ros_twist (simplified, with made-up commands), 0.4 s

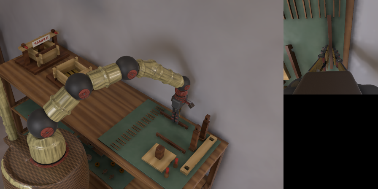R 750 -254 839, 0 0 -100, 100 0 0, 11. Base. Camera -428 -868 2161, 60 45 -66, 64 -77 5

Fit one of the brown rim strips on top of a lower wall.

twist: {linear: {x: -0.002, y: 0.025, z: 0.071}, angular: {x: 0.00, y: 0.00, z: 0.00}}
gripper: {position: 0.007}
cmd_vel: {linear: {x: 0.000, y: 0.000}, angular: {z: 0.000}}
